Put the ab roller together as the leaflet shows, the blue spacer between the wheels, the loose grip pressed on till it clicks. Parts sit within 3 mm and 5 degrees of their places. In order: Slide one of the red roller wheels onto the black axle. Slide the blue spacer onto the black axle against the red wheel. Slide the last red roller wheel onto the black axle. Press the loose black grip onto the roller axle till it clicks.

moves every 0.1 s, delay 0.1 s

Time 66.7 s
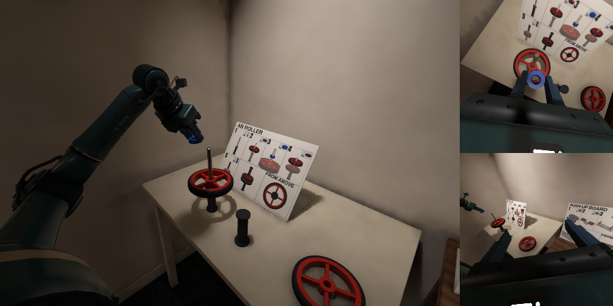C525 R599521244506521598600498494110e617578175 L475558400530582548585500447034e417561333 E533525

L511511510
L505509505
L502507502500500500500
L500506501
L500505500
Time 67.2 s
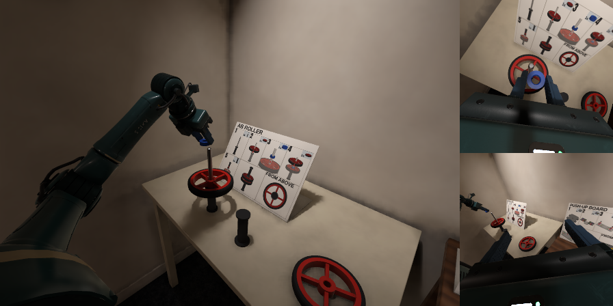C525 R599521244506521598600498494110e617578175 L481563405531582549584500446034e422563335 E533525

L500503500
L500501500
hold
hold
L502503511
L504506521
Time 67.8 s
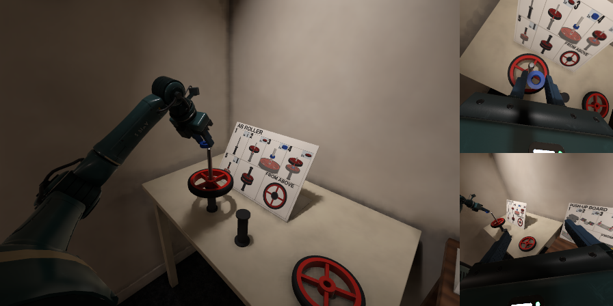C525 R599521244506521598600498494110e617578175 L481564405531582549584500447034e421563335 E533525

L505509522
L504509517
L502510509
L500511503
L500512501
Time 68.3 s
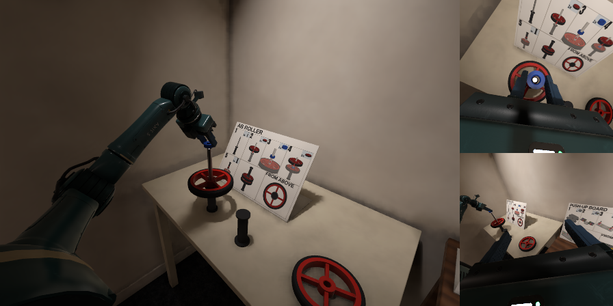C525 R599521244506521598600498494110e617578175 L483570415531582548584500446034e427564337 E533525

L500514500
L500523500
L500529500
L500534500
L500536500
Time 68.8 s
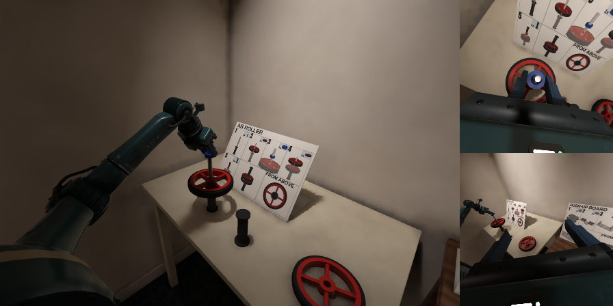C525 R599521244506521598600498494110e617578175 L482580415531582549584500446034e424568335 E533525

L500535500
L500533500
L500526500
L500518500
L500514500
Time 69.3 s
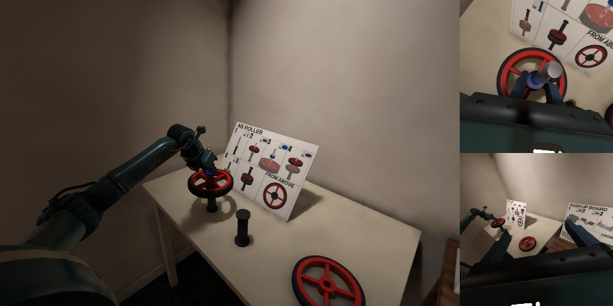C525 R599521244506521598600498494110e617578175 L483598415531582549584500446034e421574331 E533525

L500511500
L500506500
L500503500
hold
hold
L500503500500500500522
